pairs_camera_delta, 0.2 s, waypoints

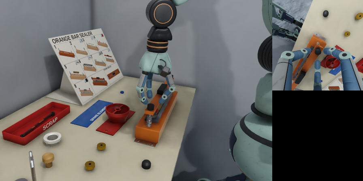R 49 23 694, -6 92 39, -94 -18 28, 40, tips 0 -29 146, 23 14 146, -25 14 146. Base. Camera 437, 7 -92 -38

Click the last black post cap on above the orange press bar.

position x=+6 y=-42 z=-22 grip=+30 thumb thumb_x=+0 thumb_y=-13 thumb_z=+1 index index_x=+14 index_y=+8 index_z=+0 middle middle_x=-13 middle_y=+8 middle_z=+0 | base forward=+0 left=+0 turn_left=+0.0
